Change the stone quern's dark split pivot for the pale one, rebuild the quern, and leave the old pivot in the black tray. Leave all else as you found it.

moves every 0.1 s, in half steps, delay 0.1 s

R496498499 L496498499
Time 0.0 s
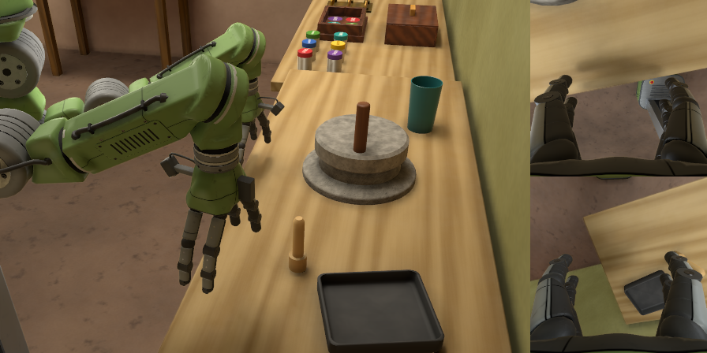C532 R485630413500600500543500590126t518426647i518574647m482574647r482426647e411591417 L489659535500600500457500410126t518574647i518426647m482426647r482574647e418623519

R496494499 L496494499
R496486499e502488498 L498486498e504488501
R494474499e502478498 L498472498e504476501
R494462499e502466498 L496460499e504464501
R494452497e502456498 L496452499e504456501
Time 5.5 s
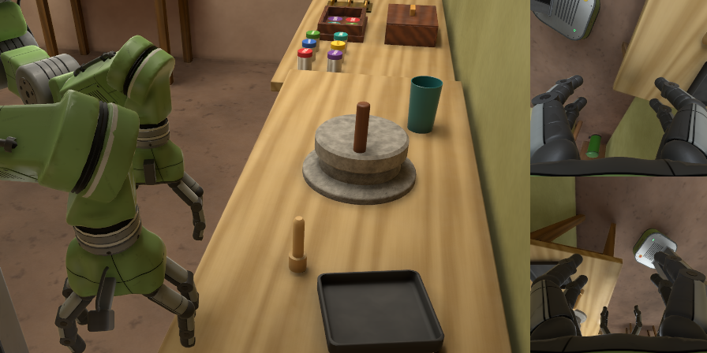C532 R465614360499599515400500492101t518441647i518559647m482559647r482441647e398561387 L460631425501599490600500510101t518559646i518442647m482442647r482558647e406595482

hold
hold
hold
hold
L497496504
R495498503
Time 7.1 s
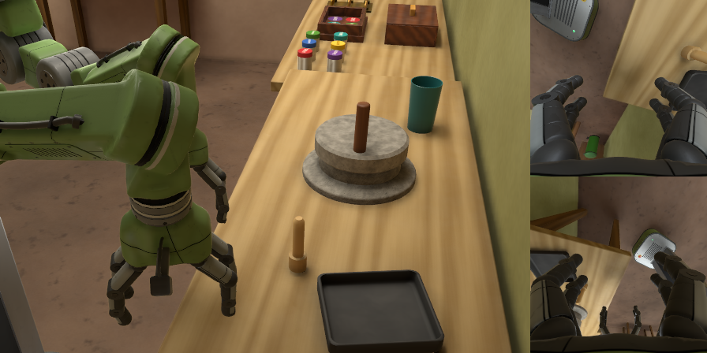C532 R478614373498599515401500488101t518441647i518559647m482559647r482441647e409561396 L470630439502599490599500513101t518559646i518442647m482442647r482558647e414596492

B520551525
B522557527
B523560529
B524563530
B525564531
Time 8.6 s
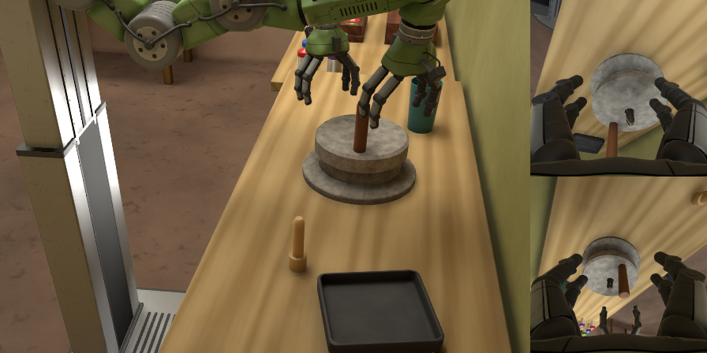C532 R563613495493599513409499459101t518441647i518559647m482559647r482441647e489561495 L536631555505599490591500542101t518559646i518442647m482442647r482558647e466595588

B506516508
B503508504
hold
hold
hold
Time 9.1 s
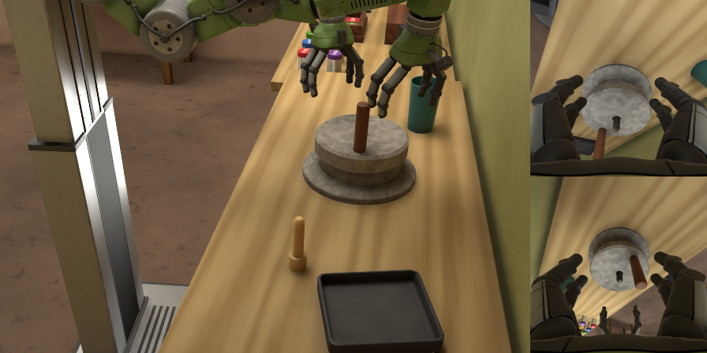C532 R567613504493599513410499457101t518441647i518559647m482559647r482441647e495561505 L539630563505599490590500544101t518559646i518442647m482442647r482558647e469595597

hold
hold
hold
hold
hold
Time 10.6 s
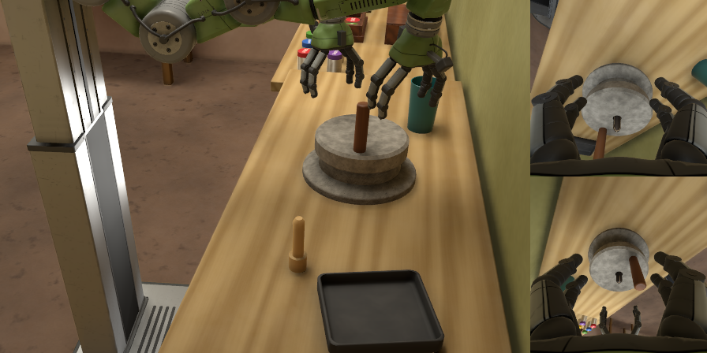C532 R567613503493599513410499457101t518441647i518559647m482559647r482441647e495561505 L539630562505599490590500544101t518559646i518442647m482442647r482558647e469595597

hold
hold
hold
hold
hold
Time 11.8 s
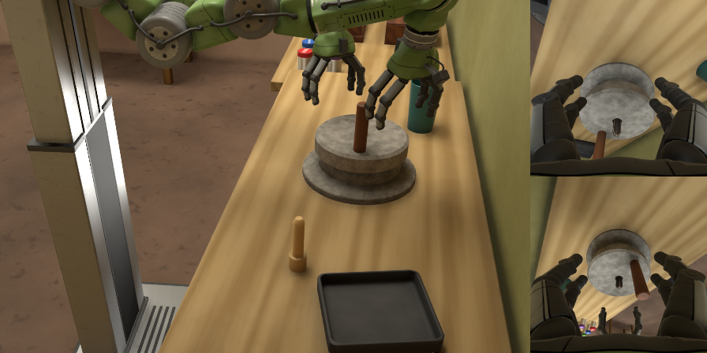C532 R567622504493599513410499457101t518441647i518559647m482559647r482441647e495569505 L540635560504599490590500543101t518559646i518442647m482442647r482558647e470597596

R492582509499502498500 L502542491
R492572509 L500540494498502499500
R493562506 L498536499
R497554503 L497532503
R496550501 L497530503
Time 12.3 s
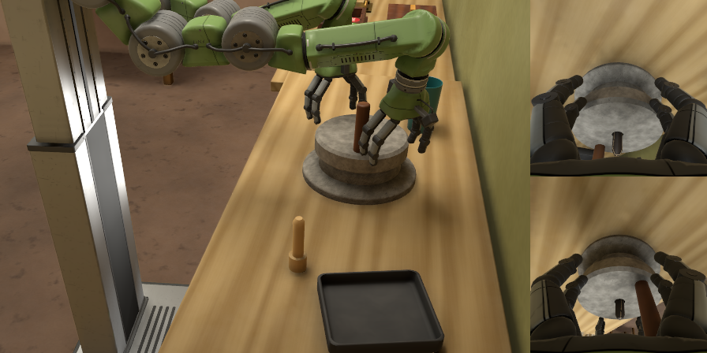C532 R566643505493599513409499458101t518441647i518559647m482559647r482441647e493583506 L541646558505599489591500542101t518559646i518442647m482442647r482558647e470603596

R498540501 L498522501
R497528503 L498518501
R491514511 L502508491
R485504521 L505500482
R485502525502500499500 L506494479
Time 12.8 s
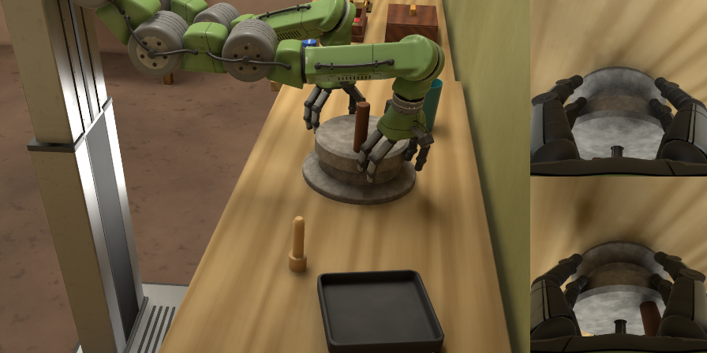C532 R565652506493599513409500458101t518441647i518559647m482559647r482441647e492588507 L542652557505599489591500542101t518559646i518442647m482442647r482558647e469605596

R484504530503500503500m500499500r500502500 L506490477497500497500
R483506534504500505500r500505500 L505486474m500504500r500498500
R483504534m500492501r500508501 L505484474m500507501r500493501
R484504532m500488502r500511502 Lm500510501r500490501
Rm500486503r500513503 L503484476m500512502r500488502
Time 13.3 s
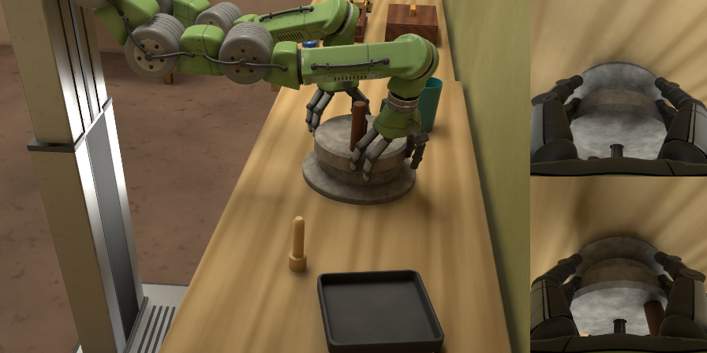C532 R564653509494599512410499457102t518441647i518559647m482569644r482433644e490590508 L543653555504600491590500543101t518559646i518442647m482433645r482567645e471604594

Rm500483503r500516503 Lm500514502r500486502
Rm500481503r500517503 L503482476493500496500m500515503r500484503
Rm500479504r500519504 Lm500517503r500482503
Rm500477504r500521504 Lm500518503r500480503
Rm500476504r500523504 L505482476m500519503r500478503
R484502532505498503500m500474504r500524504 L507482473m500521503r500476503
R483502534m500472504r500526504 L508482471m500522503r500475503
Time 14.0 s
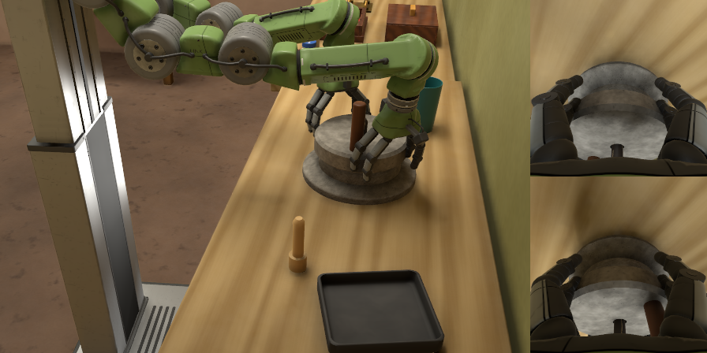C532 R564653509494599512410500457102t518441647i518559647m482568644r482432644e490590508 L543653555504599491590500543101t518559646i518442647m482434645r482568645e471604594

R483502534506498505500m500470504r500528504 L507480469m500524504r500474503
R485500536m500469504r500530504 Lm500526504r500472503
Rm500468503r500532503 Lm500527504r500470503
R484500536m500466503r500534503 L506478471492502494500m500529503r500469502
R484498536m500464503r500535503 L506478471m500531503r500468502
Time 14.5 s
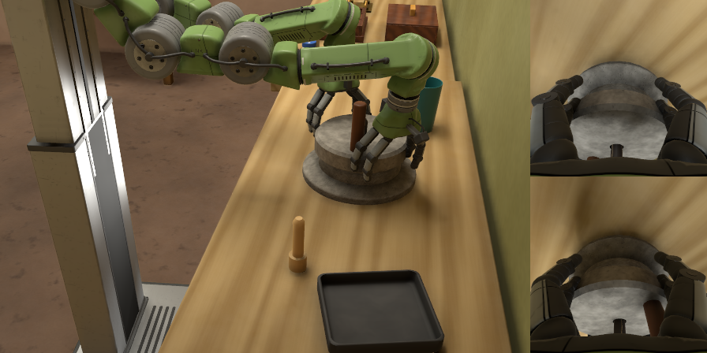C532 R564653509494599512410499457102t518441647i518559647m482568645r482432645e491590508 L543653555504600491590500543101t518559646i518442647m482433645r482567645e471604594

Rm500462502r500537502 L506476469m500532503r500466502
R484496536m500461502r500539502 Lm500534503r500465502
R484496536507498502500m500459502r500540502 L506474469m500535502r500463502
R484494536m500458501r500542502 Lm500537502r500462502
Rm500456501r500543501 L506472469m500538502r500461502
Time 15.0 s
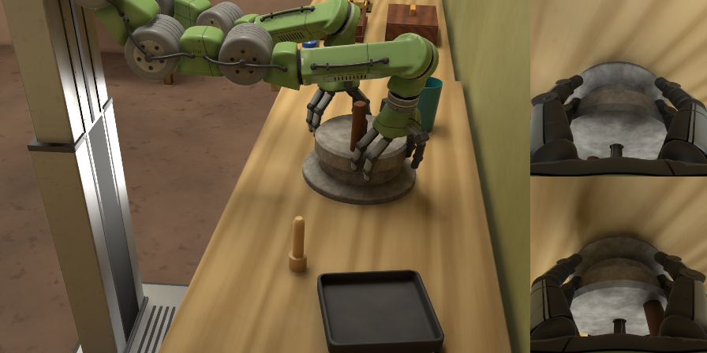C532 R564653509494599512410500457102t518441647i518559647m482567645r482433645e490590508 L543652555504600491590500543101t518559646i518442647m482433645r482566645e471604594

R484492536m500455500r500545500 L506472469491502492500m500540501r500460501
Rm500453500r500546500 L507470469m500541501r500458500
R484490538m500452500r500547500 Lm500542501r500457500
R484488538m500451500r500548500 L506468469m500544501r500456500
R484486538m500450500r500549500 L506464469490502493500m500545500r500455499
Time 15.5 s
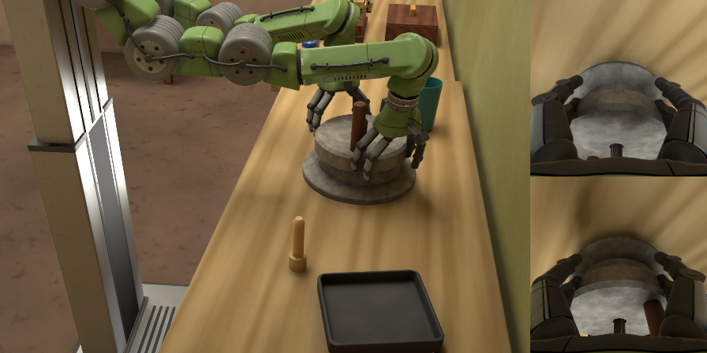C532 R564653509494599512410500457102t518441647i518559647m482567645r482433645e490590508 L543652555504600491590500543101t518559646i518442647m482433645r482566645e471604594

R484480538m500450499r500550499 L506460469m500546499r500454499
R484474538 L506456469m500547499r500453499
R484472538 L506454469m500548499r500452499
R484476538 L506458469m500549499
hold
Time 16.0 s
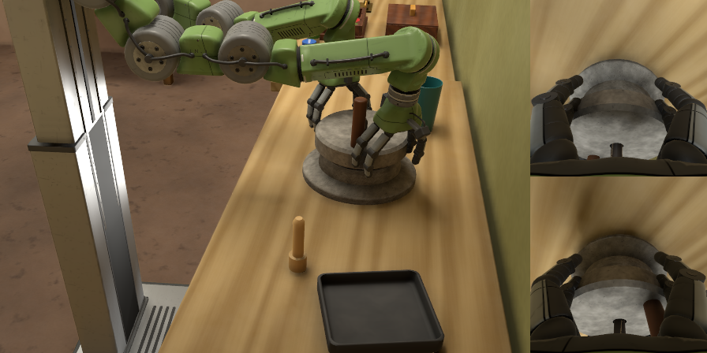C532 R564649508494599512410500457102t518441647i518559647m482567645r482433645e490589508 L543649555505599491590499543101t518559646i518442647m482434645r482566645e471603594

hold
L506472469
hold
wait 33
R484472538 L504454470
R484454536 L502436472
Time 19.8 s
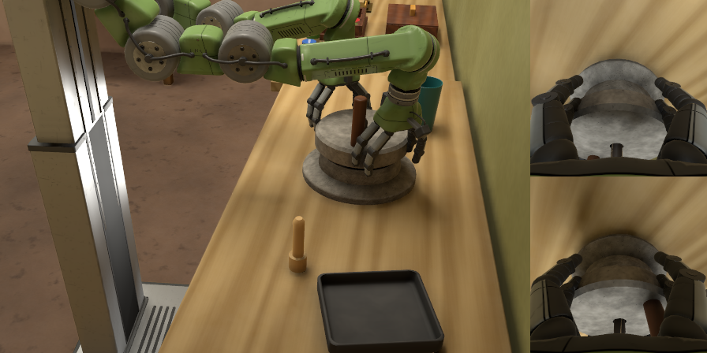C532 R564649508494599512410500457102t518441647i518559647m482567645r482433645e490589508 L543649555505599491590500543101t518559646i518442647m482434645r482566645e471603594

R484436536507498502500e507480508 L502418472490502495500
R484426536 L500412473e523468485
R486420537m500451499e510474507 L502406472e527466484
R487422539e511454509 L501410477e521478487
R485430555507502502500 L504418493491506497500
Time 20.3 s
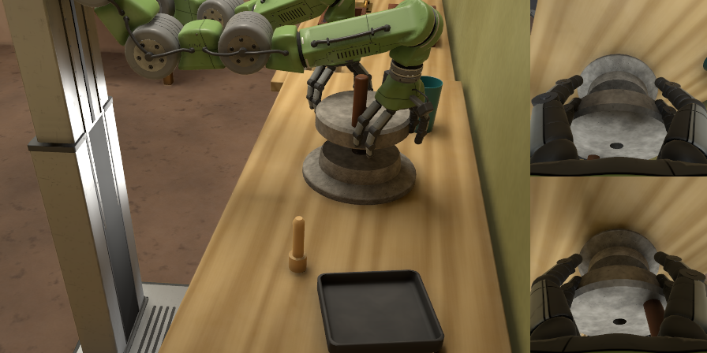C532 R564636508495599511410500457102t518441647i518559647m482566645r482433645e490584508 L543635555505599491590499543101t518559646i518442647m482434645r482566645e472597593

R482440572507504502500 L508432512493510498500
R476462597507508504500r500549499 L507452538493512498500
R475472614507510502500 L508466556491514497500
R474484624509510502500 L509480566491514497500
R473490627509510502500 L509486566493514496500
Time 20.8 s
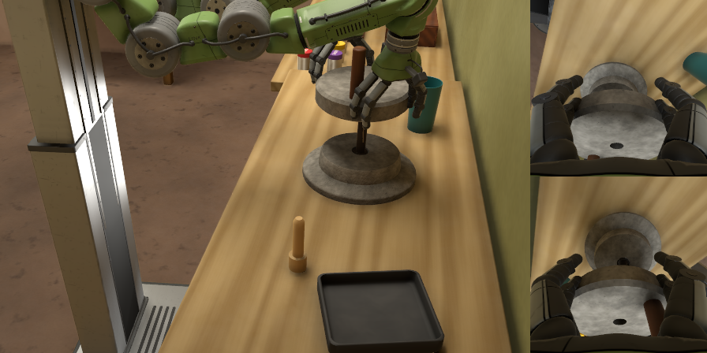C532 R563626519496599512407500463102t518441647i518559647m482566645r482434645e489580513 L544626567504600491593500536101t518559646i518442647m482434645r482566645e473593598

R472498623507510502500 L510494564493514496500r500451499
R473500621509510502500 L511498559493516496500
R474506618509508502500 L511504557493514496500
R474508616509508502500 L512506555493514496500
R472510617509510502500 L511512553493516496500
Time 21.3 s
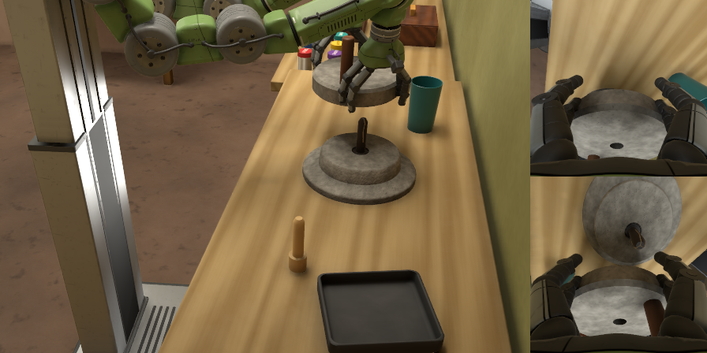C532 R560630543497599512403500474102t518441647i518559647m482566645r482434645e486586524 L547630592503599491597499525101t518559646i518442647m482434645r482566645e473596607

R473512614509510502500 L513514552493516496500
R473516614508508500500 L513518550493514496500
R475518612508508500500 L512524549493514496500
R475522607508508500500 L512530542493514496500
R476526601510508499500 L513536538494514495500
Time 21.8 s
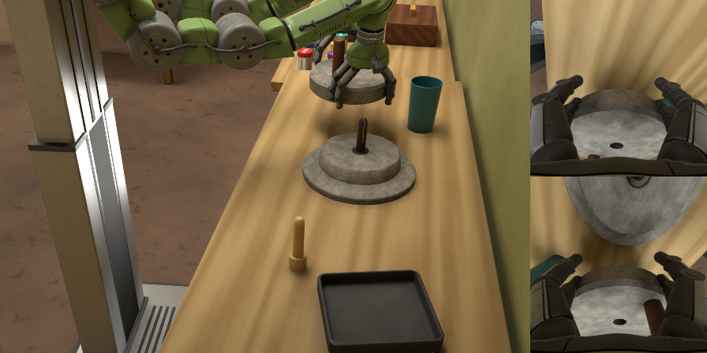C532 R557640564498599512401500486102t518441647i518559647m482566645r482434645e485593533 L550639615502599490599500513101t518559646i518442647m482434645r482566645e475603616

R477532592510508499500 L513542530494514495500
R478538581508508498500 L512548519494514495500
R482536566508506498500 L513546500494512495500
R484530551510504497500 L511542486494510495500
R488522539510502497500 L507536475
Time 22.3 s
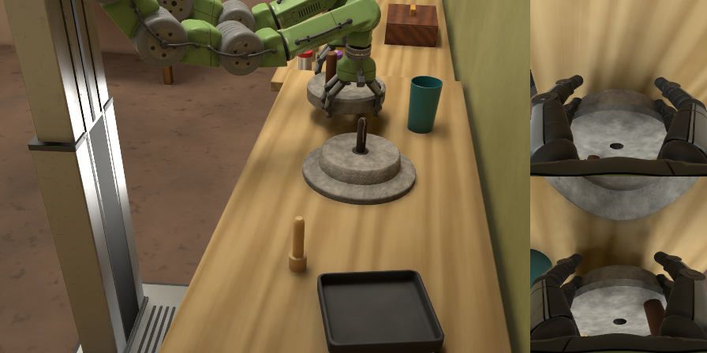C532 R554657580499599512400500497102t518441647i518559647m482566645r482434645e482601540 L553656631500600490600500502101t518559646i518442647m482434645r482566645e478613622

R491518532 L503530468493504498500
R494508531 L502522466
R494500531 L501516466
R495492533 L501508468
R494488531 L501504466
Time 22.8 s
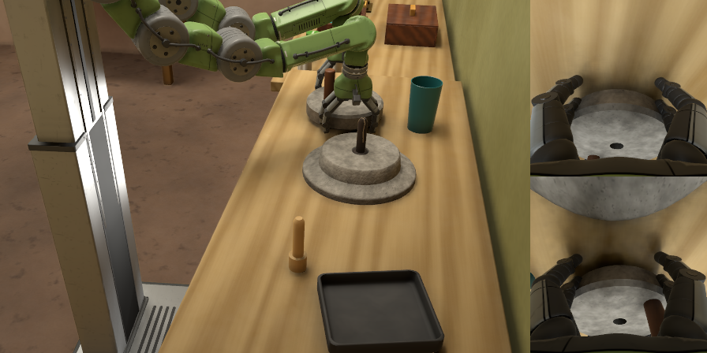C532 R553666580499599513400499499102t518441647i518559647m482566645r482434645e482603540 L553666632500600490600500500101t518559646i518442647m482434645r482566645e477615622

R494486531506496498500 L501500466495502497500
R494492529 L501502468
R494494521 L501502477494502500500
R495496510505498496500 L500502485
R497498503503500497500 L498500492
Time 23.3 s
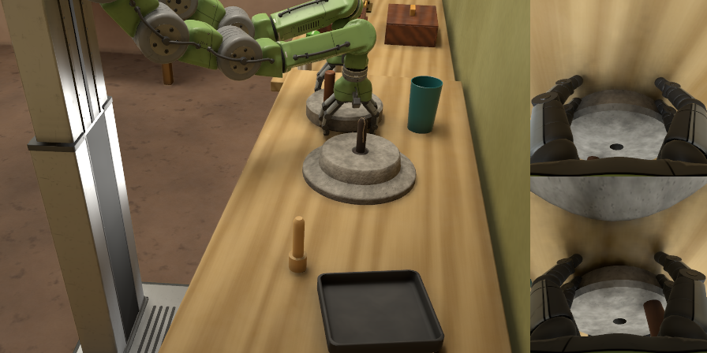C532 R553668580499599513400499499102t518441647i518559647m482565645r482434645e483602540 L553667632499599490600501500101t518559646i518442647m482434645r482565645e478615622

R498498499 L498500499498500499500
R497498490502500499500 L498500507
R495496483502502499500 L500500513r500465497
R497496488m500470497r500529497 L500498506m500529497r500473497
Rm500481498r500516498 Lm500514498r500485498
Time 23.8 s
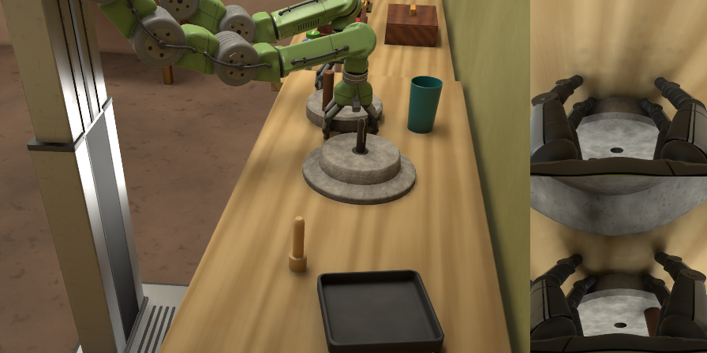C532 R553668576500599514400500500102t518441647i518559647m482541648r482462648e481605538 L553668637500599489600500500101t518559647i518442647m482464647r482538648e479615624

Ri500499500m500492499r500502500 Lm500499501r500499500
Rm500502501r500494502 Lm500491502r500506501
Rm500508501r500487502 Lm500485502r500512501
Rm500514501r500482502 Lm500480501r500517501
Rm500518500r500480500 Lm500480499r500521500
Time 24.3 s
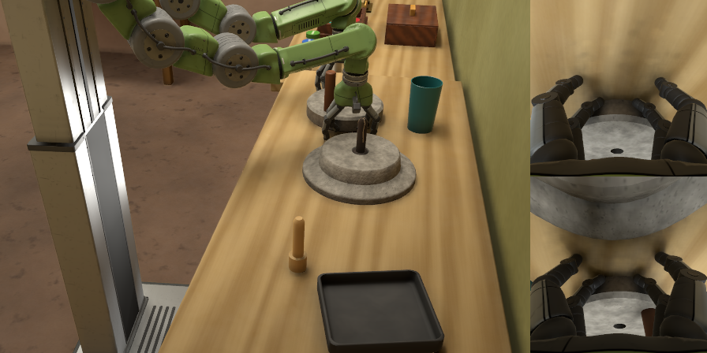C532 R553668575500599514400500500102t518441647i518559647m482531648r482468648e481605537 L553668637500599489600500501101t518559646i518442647m482467648r482531647e479615625

Rm500520499r500481498 Lm500481498r500521499
Rm500518498r500483497 Lm500486498r500518498
Lm500492499r500510499
Rr500495499
Rr500499500 Lr500501500
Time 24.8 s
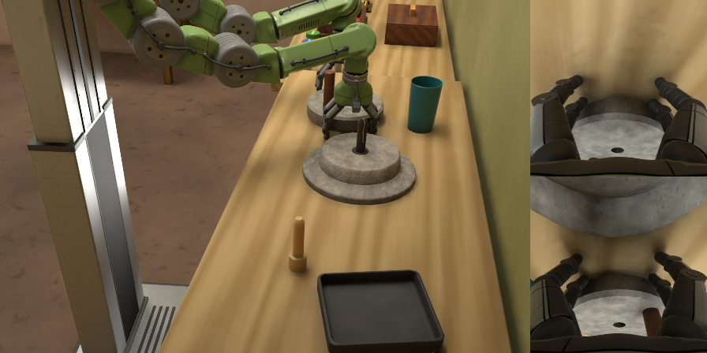C532 R553668576500599515400500500102t518441647i518559647m482557647r482441646e481605537 L553668636500599488600500500101t518559646i518442647m482442647r482559647e479615624

Rm500501500
R497492497t500506500i500497500m500496500r500505500e504504501 Le504510501
R497466497t500512500i500491500m500490500r500510500e508502500
R498440494i500488500m500487500r500513500e508490500
R499428484498500501500t500507500i500488500m500487500r500513500e508476498 Le504496501
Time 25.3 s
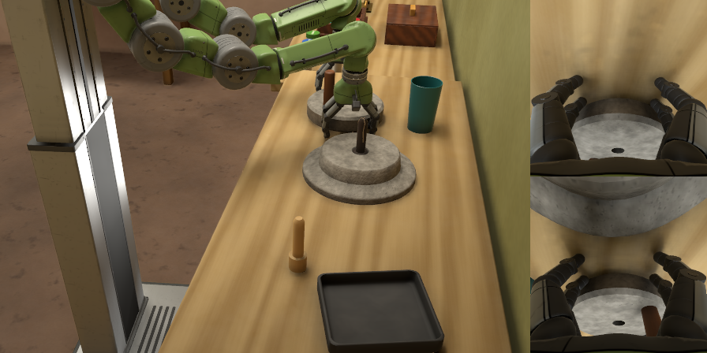C532 R553665576500599515400500500093t518447647i518556647m482555646r482445646e481606537 L553668636500599488600500500101t518559646i518442647m482442647r482559647e479617624

R497430468494500502500t500504500i500488500m500487500r500513500
R495430449492500500500t500503500i500488500m500488500r500513500
R497428434492500500500t500505500i500488500m500488500r500512500
R499428425492500500500t500507500i500488500m500488500r500512500
R498430421492500502500t500509500i500489500m500494500r500505500
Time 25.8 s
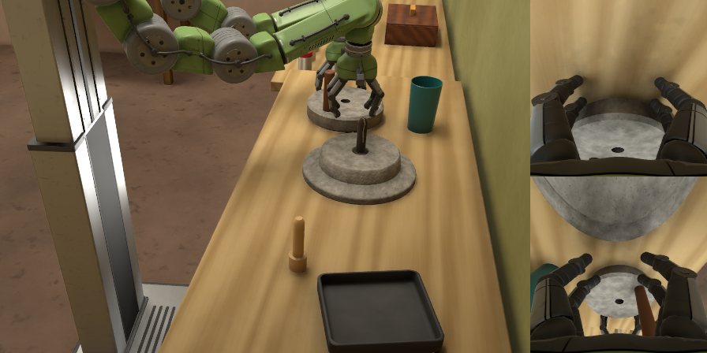C532 R553646566501599510400501500065t518456647i518537647m482536646r482465646e481601534 L553668636500599488600500500101t518559646i518442647m482442647r482559647e479616624

R497438420490500503500t500512500i500495500m500495500r500504500
R500442421490500501500t500512500i500495500m500496500r500504500
R499452425492500500500t500503499i500493499m500493499r500507499
R497462434494498502500t500511497i500479494m500480495r500521495
R496478445494498502500t500502500i500498500m500498500r500501500
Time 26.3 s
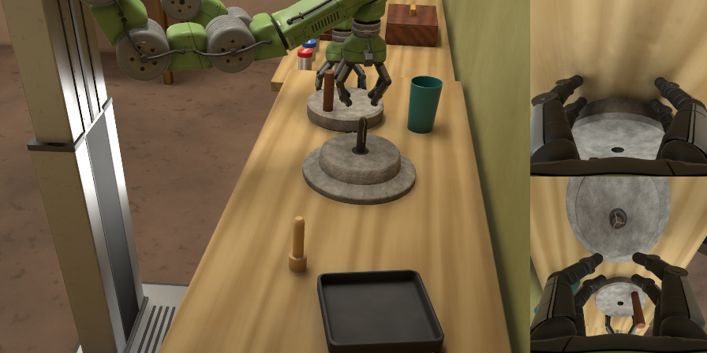C532 R553629544501600503400501500038t518470646i518524646m482524646r482475646e481590526 L553668636500599488600500500101t518559646i518442647m482442647r482559647e479616624

R498492457494500500500t500511498i500491497m500491497r500509497
R497510476t500498502i500511503m500510503r500490503e498490492 Le504500501
R498520492t500498501i500508502m500508502
R498518499
R498510499500500500500 L498498499
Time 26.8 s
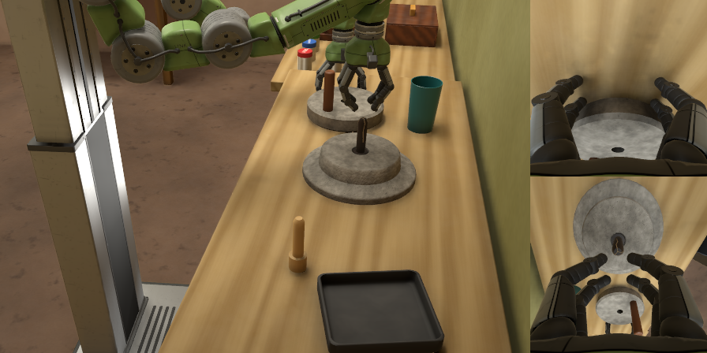C532 R553630537500600500400500500031t518476646i518522646m482522646r482477646e480589524 L553668636500599488600500500101t518559646i518442647m482442647r482559647e479617624

R496506499r500499500
hold
R498500499
hold
hold
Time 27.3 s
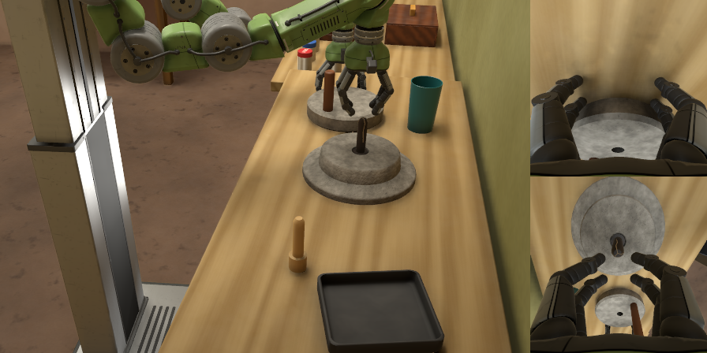C532 R553632537500600500400500500035t518474647i518526647m482526647r482474647e480590524 L553668636500599488600500500101t518559646i518442647m482442647r482559647e479617624

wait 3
R496498495
hold
hold
R498498499
hold
R498502499t500503500i500496500m500497500r500504500
R498514499t500505500i500495500m500495500r500505500
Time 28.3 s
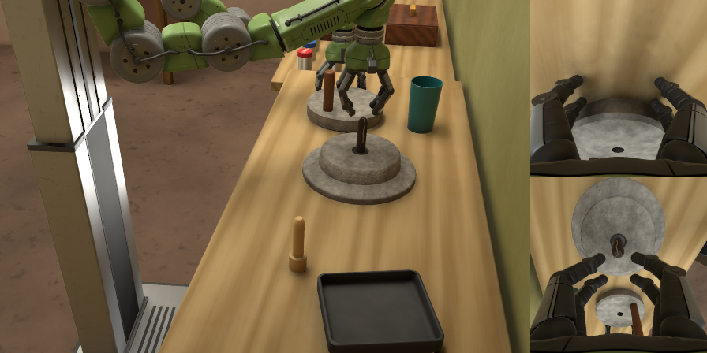C532 R553632536500600500400500500035t518474647i518526647m482526647r482474647e480590524 L553668636500599488600500500101t518559646i518442647m482442647r482559647e479617624

R498528499t500505500i500495500m500495500r500505500
R497540497t500505500i500495500m500495500r500505500
R497542497502500499500t500505500i500495500m500495500r500505500
R497536497t500505500i500495500m500495500r500505500
R498526499t500505500i500495500m500495500r500505500
